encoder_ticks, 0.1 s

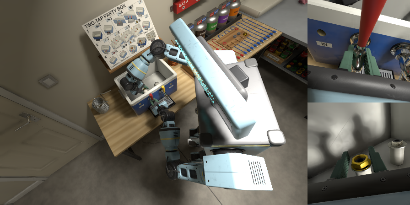R joints 107 34 -122 77 104 -93 -87, 461 -326 148, -40 -29 -87, -71 -51 50, 42. L joints 49 2 -77 101 -3 -48 -138, 387 -218 163, 56 -74 -37, -80 -60 -2, 23. Torso joints 503. Base. Camera 207 273 1079, 17 -46 -87, -99 -5 -16
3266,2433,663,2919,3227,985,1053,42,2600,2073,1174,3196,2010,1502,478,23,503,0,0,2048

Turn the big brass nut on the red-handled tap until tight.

3266,2434,663,2919,3227,985,1053,42,2600,2073,1174,3194,2010,1505,479,0,503,0,0,2048
